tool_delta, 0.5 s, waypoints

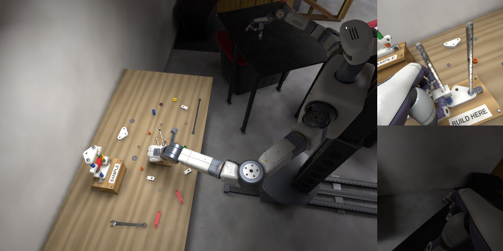R 399 1038 1438, -31 93 -21, -66 -5 75, 72, tips 15 -12 123, 15 105 124, 7 44 74, -10 40 66, -21 39 60. L -191 1079 567, 3 94 34, 99 3 -16, 6, tips 19 -31 107, 18 -60 108, 6 -45 62, -10 -43 55, -22 -42 51. Base. Camera 1157, -3 83 56, 100 4 0

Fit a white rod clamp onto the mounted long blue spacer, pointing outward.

R500500500500500500499t500500500i500500501m500500500r500500500l501500500 L500500500500500500510t499506500i500492500m500502508r500502505l500502505 B500500500
